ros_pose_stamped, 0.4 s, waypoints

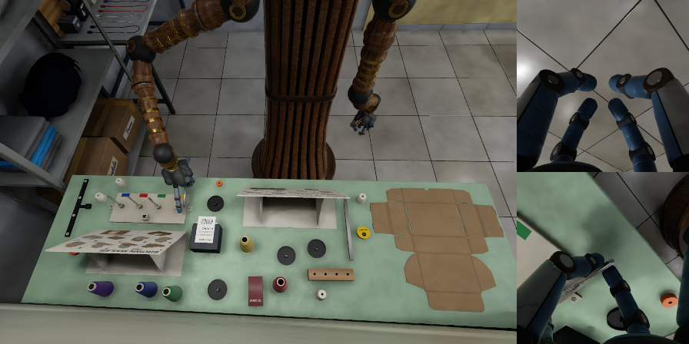R 448 -549 805, 0 0 -100, -3 100 0, 4, tips 0 -11 179, 135 0 167, 0 13 179, -135 0 167. L -178 441 426, 0 0 -100, 0 -100 0, 30, tips 0 24 178, 25 0 179, 0 -25 179, -25 0 179. Base. Camera 977 -105 1975, -46 -7 -89, -6 100 -5
right_pose: {position: {x: 0.4477, y: -0.5485, z: 0.8046}, orientation: {x: 0.015, y: -1.000, z: 0.000, w: 0.001}}
right_gripper: {position: 0.0043}
right_thumb: {thumb_x: 0.0000, thumb_y: -0.0113, thumb_z: 0.1792}
right_index: {index_x: 0.1350, index_y: 0.0004, index_z: 0.1667}
right_middle: {middle_x: 0.0000, middle_y: 0.0127, middle_z: 0.1793}
right_ring: {ring_x: -0.1352, ring_y: 0.0000, ring_z: 0.1665}
left_pose: {position: {x: -0.1778, y: 0.4414, z: 0.4255}, orientation: {x: 1.000, y: 0.000, z: -0.001, w: 0.000}}
left_gripper: {position: 0.0295}
left_thumb: {thumb_x: 0.0000, thumb_y: 0.0244, thumb_z: 0.1784}
left_index: {index_x: 0.0246, index_y: 0.0000, index_z: 0.1787}
left_middle: {middle_x: 0.0000, middle_y: -0.0247, middle_z: 0.1788}
left_ring: {ring_x: -0.0245, ring_y: -0.0001, ring_z: 0.1787}
base: {forward: 0.0000, left: 0.0000, turn_left: 0.000}

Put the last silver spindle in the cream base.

right_pose: {position: {x: 0.4930, y: -0.5463, z: 0.8681}, orientation: {x: 0.019, y: -1.000, z: 0.000, w: 0.001}}
right_gripper: {position: 0.0004}
right_thumb: {thumb_x: 0.0000, thumb_y: -0.0082, thumb_z: 0.1776}
right_index: {index_x: 0.1398, index_y: 0.0003, index_z: 0.1621}
right_middle: {middle_x: 0.0000, middle_y: 0.0084, middle_z: 0.1767}
right_ring: {ring_x: -0.1353, ring_y: 0.0000, ring_z: 0.1662}
left_pose: {position: {x: -0.1778, y: 0.4413, z: 0.4257}, orientation: {x: 1.000, y: 0.000, z: -0.001, w: 0.000}}
left_gripper: {position: 0.0302}
left_thumb: {thumb_x: 0.0000, thumb_y: 0.0253, thumb_z: 0.1783}
left_ring: {ring_x: -0.0246, ring_y: -0.0001, ring_z: 0.1787}
base: {forward: 0.0002, left: 0.0000, turn_left: 0.000}
